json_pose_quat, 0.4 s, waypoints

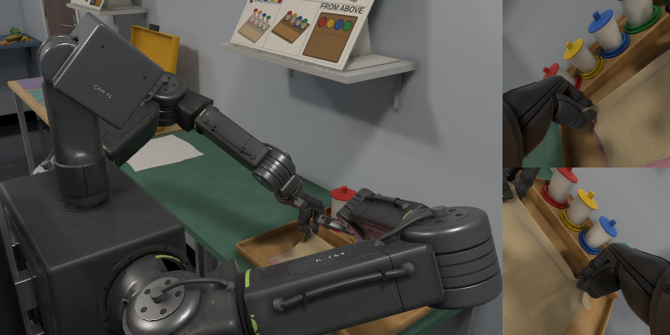R 558 -92 62, 0 0 -100, 97 26 0, 0, tips 12 31 104, 18 40 105, 4 39 105, -11 38 102, -23 40 92. L 554 89 61, 0 0 -100, -100 0 0, 0, tips 16 -34 103, 19 -45 106, 5 -39 104, -11 -38 102, -23 -40 92. Base. Camera -103 -595 645, 53 74 -41, 81 -59 0
{"right": {"position": [0.558, -0.092, 0.062], "rotation": [0.000, -0.610, -0.793, 0.001], "gripper": 0.000, "thumb": [0.012, 0.031, 0.104], "index": [0.018, 0.040, 0.105], "middle": [0.004, 0.039, 0.105], "ring": [-0.011, 0.038, 0.102], "little": [-0.023, 0.040, 0.092]}, "left": {"position": [0.554, 0.089, 0.061], "rotation": [0.002, 0.705, -0.709, 0.001], "gripper": 0.000, "thumb": [0.016, -0.034, 0.103], "index": [0.019, -0.045, 0.106], "middle": [0.005, -0.039, 0.104], "ring": [-0.011, -0.038, 0.102], "little": [-0.023, -0.040, 0.092]}, "base": [0.000, 0.000, 0.000]}

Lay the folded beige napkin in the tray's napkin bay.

{"right": {"position": [0.573, -0.092, 0.065], "rotation": [0.000, -0.610, -0.792, 0.000], "thumb": [0.016, 0.057, 0.090], "index": [0.016, 0.023, 0.096], "middle": [0.004, 0.030, 0.100], "ring": [-0.011, 0.039, 0.102]}, "left": {"position": [0.569, 0.089, 0.064], "rotation": [0.002, 0.706, -0.709, 0.002], "thumb": [0.016, -0.058, 0.091], "index": [0.015, -0.024, 0.096], "middle": [0.004, -0.034, 0.101], "ring": [-0.011, -0.039, 0.102]}}
